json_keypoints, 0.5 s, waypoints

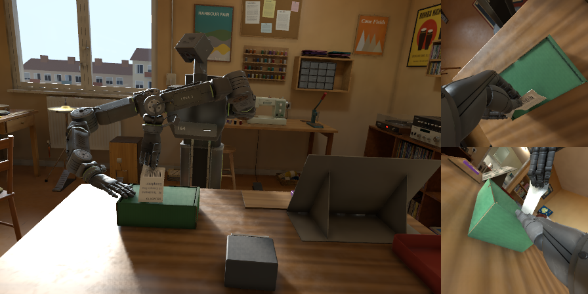R 541 -182 34, 15 38 -91, 33 85 41, 25, tips 47 87 62, 23 121 81, 4 130 85, -15 122 81, -34 104 71. L 541 -57 174, 67 11 -73, 71 20 68, 0, tips 13 -34 104, 18 -42 105, 3 -45 105, -11 -39 102, -23 -40 91. Base. Camera 1441 236 494, -96 -8 -25, -10 99 6
{"right": {"points": [522.4, -228.3, 143.5, 533.2, -201.3, 24.9, 548.2, -162.9, 43.6], "thumb": [47.0, 87.3, 62.4], "index": [22.5, 120.7, 81.0], "middle": [3.7, 129.6, 85.2], "ring": [-14.6, 122.0, 81.1], "little": [-33.6, 104.3, 70.5]}, "left": {"points": [460.2, -69.8, 262.0, 547.7, -54.9, 180.7, 533.6, -59.0, 167.2], "thumb": [12.9, -34.2, 104.2], "index": [17.7, -42.0, 105.4], "middle": [2.8, -45.2, 104.6], "ring": [-10.6, -38.7, 102.1], "little": [-23.3, -39.8, 91.2]}, "base": [0.0, 0.0, 0.000]}

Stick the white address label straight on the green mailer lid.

{"right": {"points": [522.5, -228.0, 143.1, 533.2, -201.0, 24.5, 548.0, -163.2, 42.9], "thumb": [46.8, 88.0, 62.7], "index": [22.6, 120.5, 81.0], "middle": [3.7, 128.0, 85.9], "ring": [-14.6, 121.2, 81.9], "little": [-33.6, 104.3, 70.7]}, "left": {"points": [426.9, -72.9, 238.8, 519.1, -57.8, 162.8, 505.7, -61.4, 148.4], "thumb": [15.1, -43.7, 101.2], "index": [16.9, -38.3, 103.4], "middle": [3.5, -42.9, 103.6], "ring": [-10.6, -39.0, 102.0]}}
